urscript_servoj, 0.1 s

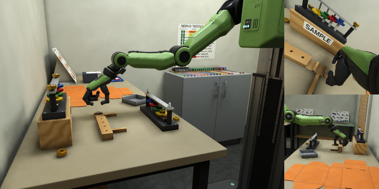R joints 48 3 46 -56 3, 731 -194 46, 0 0 -100, 100 -8 0, 16, tips 17 25 107, 17 69 108, 6 44 74, -10 40 66. Torso joints 715. Base. Camera 841 676 312, -33 -91 -24, -94 34 0
servoj([0.8358, 0.0538, 0.7947, -0.9843, 0.0564])
rq_move(212)
set_thumb([0.017, 0.025, 0.107])
set_index([0.017, 0.069, 0.108])
set_middle([0.006, 0.044, 0.074])
set_ring([-0.010, 0.040, 0.066])
set_torso([0.715])
set_base([0.000, 0.000, 0.0000])

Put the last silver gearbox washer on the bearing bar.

servoj([0.8370, 0.0497, 0.7152, -0.9069, 0.0571])
set_thumb([0.017, 0.024, 0.107])
set_middle([0.007, 0.044, 0.074])
set_base([0.000, 0.000, -0.0003])
